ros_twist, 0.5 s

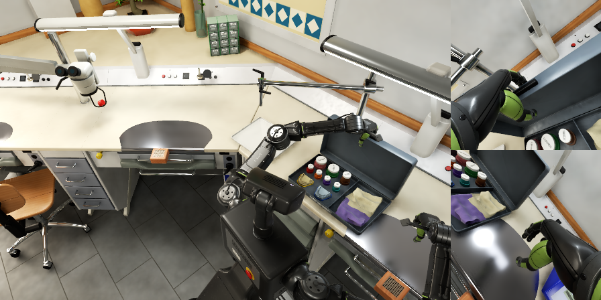R 545 -276 166, 6 4 -100, 86 50 7, 46, tips 15 16 125, 24 77 125, 7 77 126, -10 40 67, -21 39 59. L 698 110 267, 22 2 -98, -97 -12 -22, 63, tips 15 -11 125, 23 -89 125, 6 -89 125, -10 -41 60, -21 -40 54. Base. Camera -317 -392 1235, 35 61 -71, 83 -55 -6

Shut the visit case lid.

right_twist: {linear: {x: -0.001, y: 0.000, z: 0.000}, angular: {x: 0.00, y: 0.00, z: 0.00}}
right_gripper: {position: 0.046}
right_thumb: {thumb_x: 0.000, thumb_y: 0.000, thumb_z: 0.000}
right_index: {index_x: 0.000, index_y: 0.000, index_z: 0.000}
right_middle: {middle_x: 0.000, middle_y: 0.000, middle_z: 0.000}
right_ring: {ring_x: 0.000, ring_y: 0.000, ring_z: 0.000}
right_little: {little_x: 0.000, little_y: 0.000, little_z: 0.000}
left_twist: {linear: {x: -0.038, y: -0.004, z: 0.012}, angular: {x: -0.01, y: 0.09, z: 0.00}}
left_gripper: {position: 0.060}
left_thumb: {thumb_x: 0.000, thumb_y: 0.000, thumb_z: 0.000}
left_index: {index_x: 0.000, index_y: 0.000, index_z: 0.000}
left_middle: {middle_x: 0.000, middle_y: 0.000, middle_z: 0.000}
left_ring: {ring_x: 0.000, ring_y: -0.004, ring_z: -0.005}
left_little: {little_x: -0.001, little_y: -0.003, little_z: -0.004}
cmd_vel: {linear: {x: 0.000, y: 0.000}, angular: {z: 0.000}}
